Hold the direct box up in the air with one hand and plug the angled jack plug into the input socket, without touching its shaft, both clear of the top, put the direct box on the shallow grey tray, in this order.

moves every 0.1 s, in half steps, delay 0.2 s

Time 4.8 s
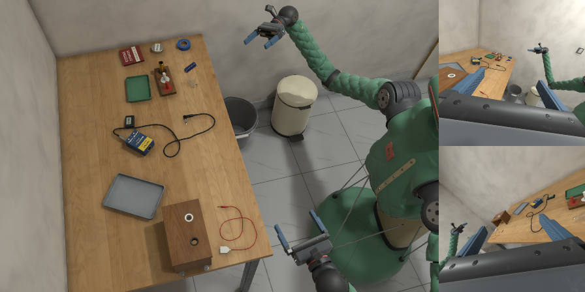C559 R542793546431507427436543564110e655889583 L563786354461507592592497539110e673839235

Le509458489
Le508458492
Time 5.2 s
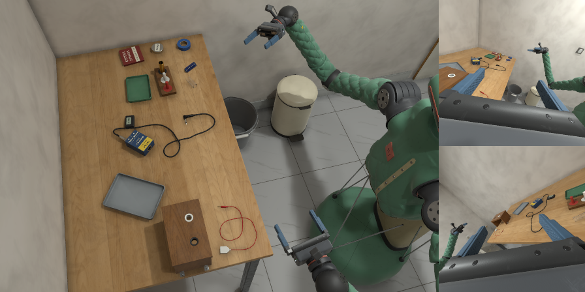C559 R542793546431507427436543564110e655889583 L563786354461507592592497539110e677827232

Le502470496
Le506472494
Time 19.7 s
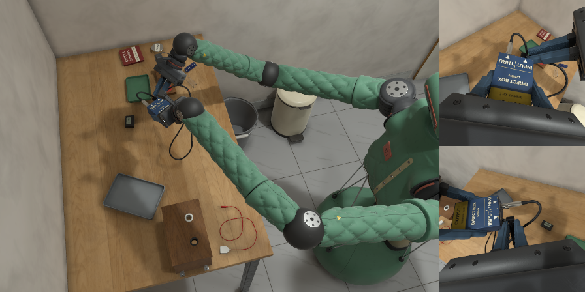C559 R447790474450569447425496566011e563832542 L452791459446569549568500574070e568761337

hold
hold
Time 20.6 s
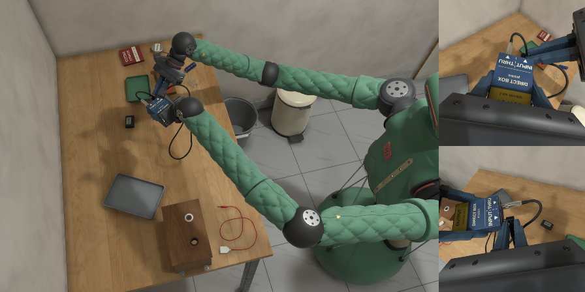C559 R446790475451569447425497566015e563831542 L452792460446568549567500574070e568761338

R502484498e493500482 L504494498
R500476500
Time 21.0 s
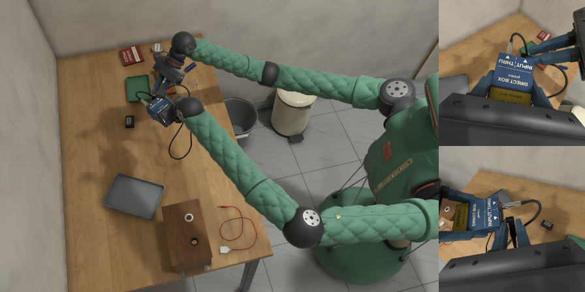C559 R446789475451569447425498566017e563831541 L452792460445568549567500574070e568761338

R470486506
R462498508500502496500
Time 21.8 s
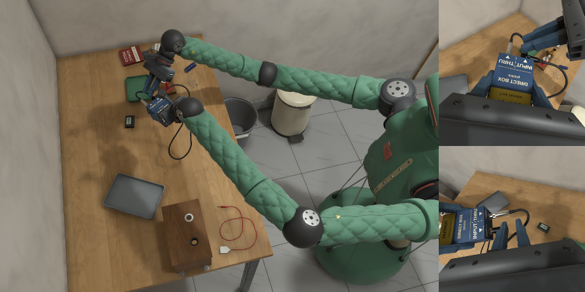C559 R437791477452570447426500567017e560827537 L452792460445568549567500574070e568761338

R517494485
R519494483
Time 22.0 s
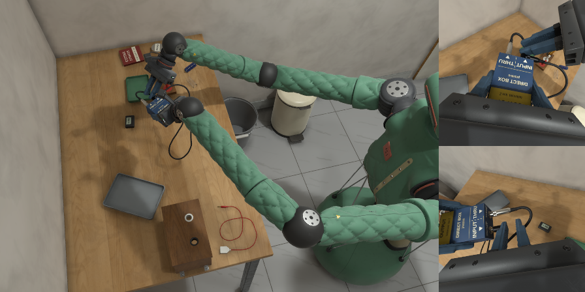C559 R439792476452570447426500567017e561829538 L452792460445568549567500574070e568761338

R521496481
R521496481498498498500
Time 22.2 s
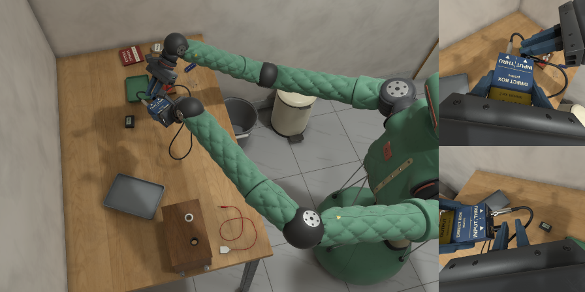C559 R439792475452570447426500567015e561829538 L452792459446568549567500574070e568761338

hold
R513494485
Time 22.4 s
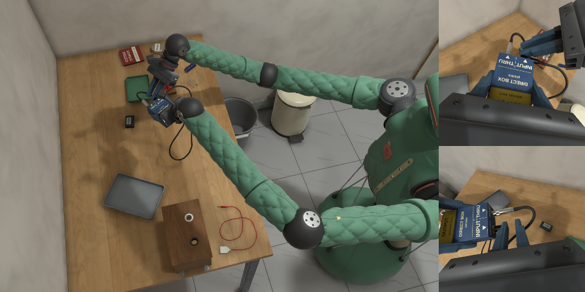C559 R441792474451570448426499568014e561830539 L453792459447569549568500574070e568761337

hold
hold
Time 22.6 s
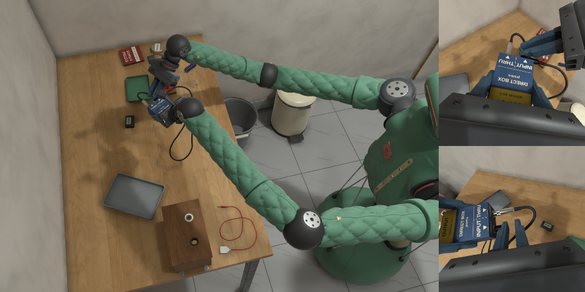C559 R441792474451570448427500568014e562830539 L453792459447569549568500573070e568761337

hold
R506494492
R500494500e491500478
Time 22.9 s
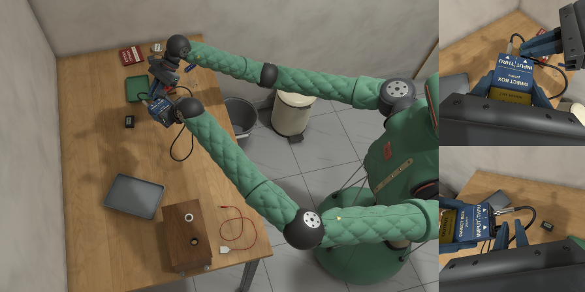C559 R441792474451570448427499568014e562830539 L453791459447569549568500573070e568761337

R491490515
R484484529
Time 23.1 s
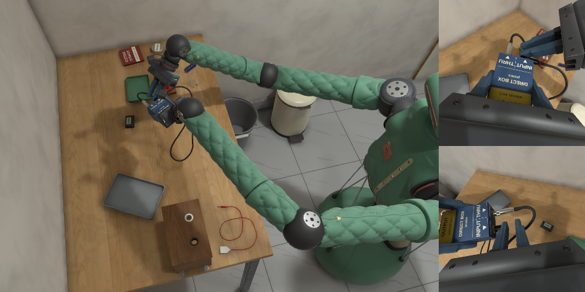C559 R441792474451570447427500568015e561830539 L453791459446569549568500574070e568761337

R491470545
R505460554500500500540 L504494496
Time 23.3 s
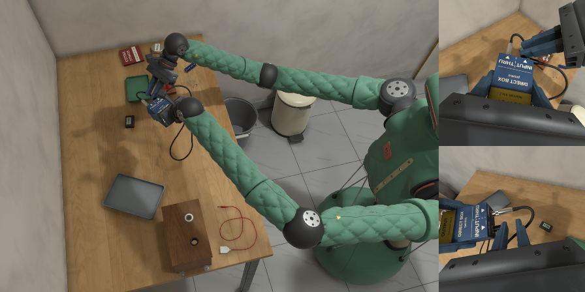C559 R439791476452570447426500567017e561830538 L452792460446568549567500574070e568761338

R510452564500500500540 L505494486502496500500
R504454572500500500540 L502498472502488500500
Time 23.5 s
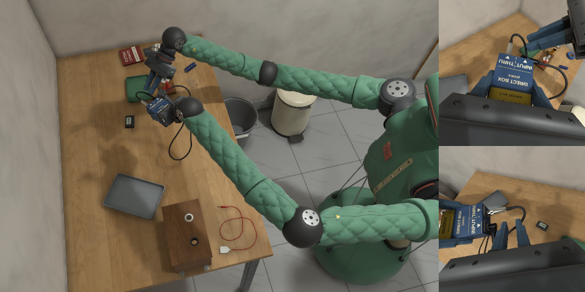C559 R438790480452570447426501567017e561827539 L452792460445568549567500574070e568761338

R492464577500500500540 L499508444500478500500
R484472575500500500540e494466500 L495518418500468500500
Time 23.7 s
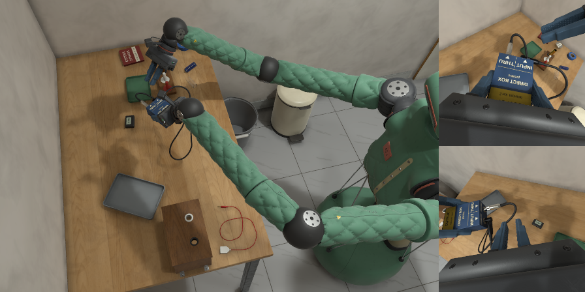C559 R439784489452570446426501567017e562824542 L452792458444568548565499576070e568761338

R485482555500500500540e492474492 L494520398500460502500
R492486533502500502522e493484490 L496522392500456502500
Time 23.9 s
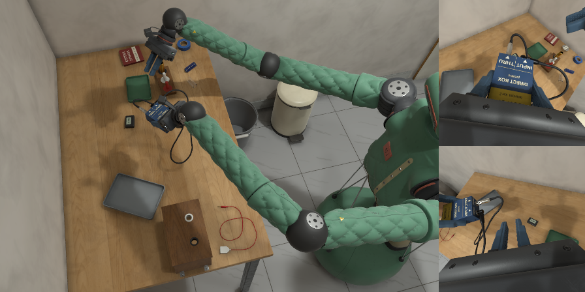C559 R438781497452570446426501567028e562820544 L451794451440568542557500582070e569759335

R497492516 L492526388500454500500
R500494504500500500500 L488532399500458500500
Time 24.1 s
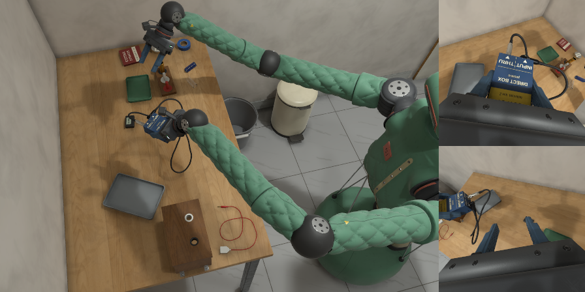C559 R436780503453570446425501567059e562818545 L450797441434567533544500590070e572755330

L475546411500466500500
L464556424500472500500
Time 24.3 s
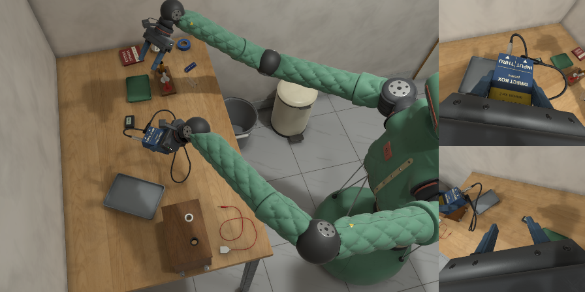C559 R436779504452570447426500567060e562817545 L448800429429567522529500596070e574752325

R504498498 L454566433500478500500e473550522
L451570441500482500500e472554528
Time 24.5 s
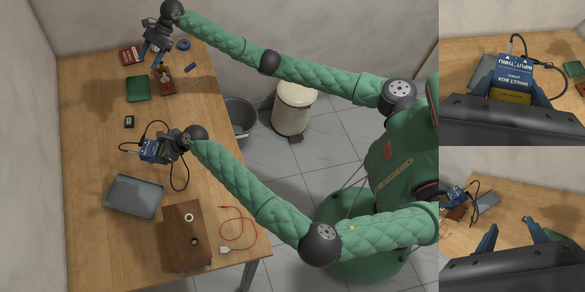C559 R436779504452570446425501567060e562816545 L445806421427567513518500598070e575753323

L451572451500484500500
L453574457500486500500
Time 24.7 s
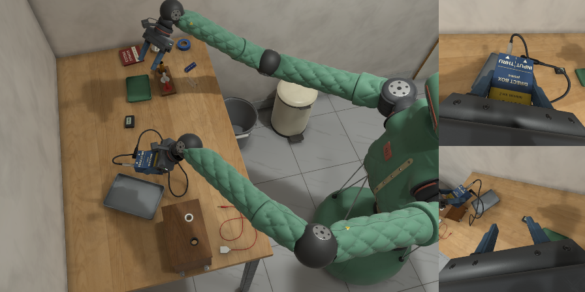C559 R436780504452570446425501567060e562817545 L439814414427568508510500600070e573756324

R504494498 L458578466500490502500
L460580472500494502500
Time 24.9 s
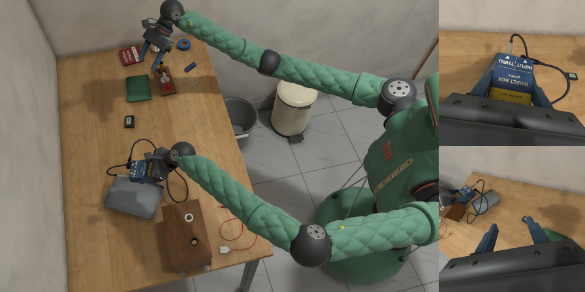C559 R436779504452570446425500567060e562817545 L434822409427568503504500600070e571761325

L467576482500496502500
L471572486e471568546
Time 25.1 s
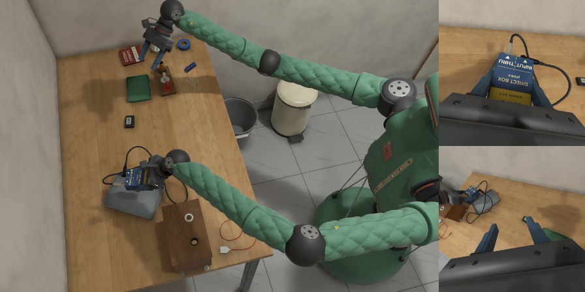C559 R436779504452570446426500567060e562817545 L429831406427568501501499600070e569767327

L479552491500498500500e478556541
L488530493
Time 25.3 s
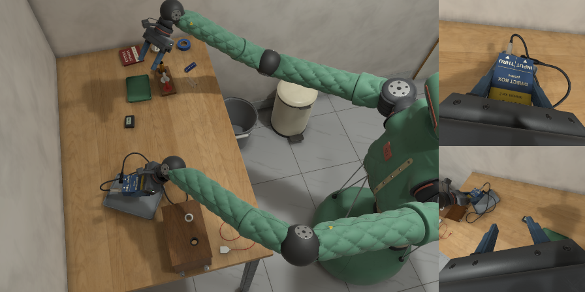C559 R436779504452570446426500567060e562817545 L425837404426568500499499600070e567773329

L498510496
hold
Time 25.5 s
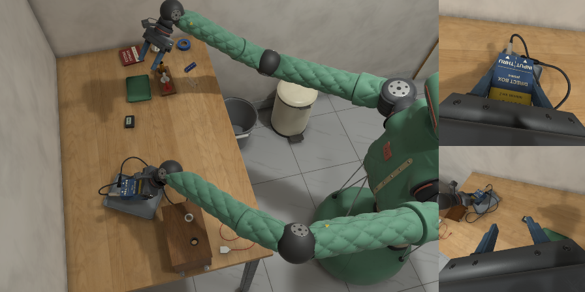C559 R436779504452570446426500567060e562817545 L422844403427568499499500600070e565776332

hold
hold
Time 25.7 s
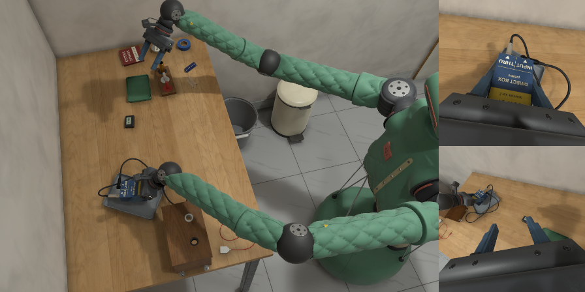C559 R436779504452570446426500567060e562817545 L422846403427568499498500600070e565778332

hold
R502496498 L504496500500500502500
R502496498
hold
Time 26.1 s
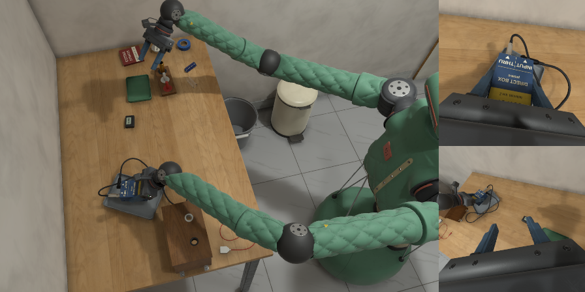C559 R436779504452570446426500567060e562817545 L422846403427568499499500600070e565778332

hold
L504502500
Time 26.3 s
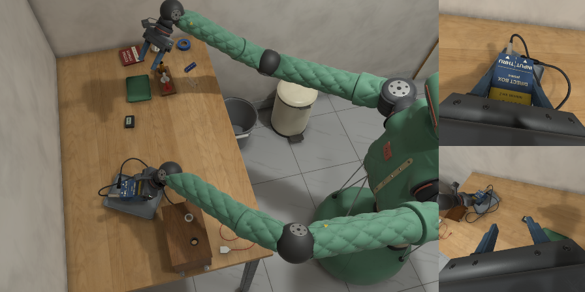C559 R436779504452570446425500567060e562817545 L422846403426568499499500600070e565778332

R502496498 L504514502500500502500
L504530504498500504500
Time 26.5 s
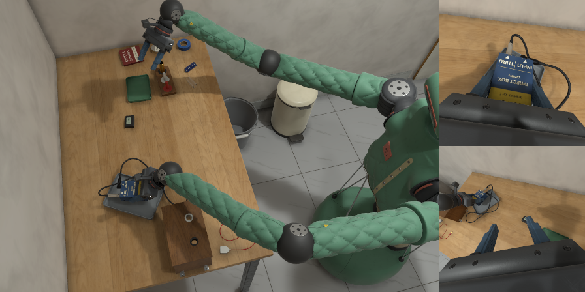C559 R436779504452570446425500567060e562817545 L422846403426568499499500600070e565778332

L504540504
L506540502
